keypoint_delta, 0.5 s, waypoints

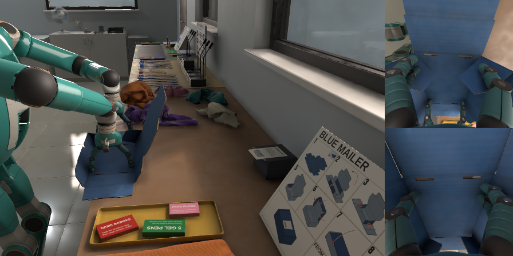R -293 558 1004, -3 99 10, -98 -1 -17, 117, tips 0 -68 145, 12 68 146, -12 65 147. L -324 526 1211, 1 99 -10, 99 0 16, 116, tips 0 67 146, 12 -66 147, -12 -65 147. Base. Camera 576, 0 38 93, 100 0 0

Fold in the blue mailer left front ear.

R499515499485500501515500507t500502501i500481504m500500500 L510521418494500506514495464t500499499i500500500m500500500 B500500500
